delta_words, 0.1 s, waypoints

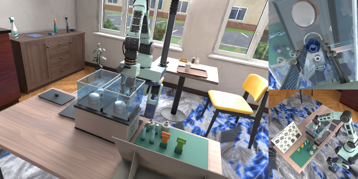R 11 456 867, 0 100 0, -93 0 37, 40. Base. Camera 691, 5 44 90, 99 -11 0

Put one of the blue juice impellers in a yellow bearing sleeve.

R down 4 tipaway 0 close 39 B500500500
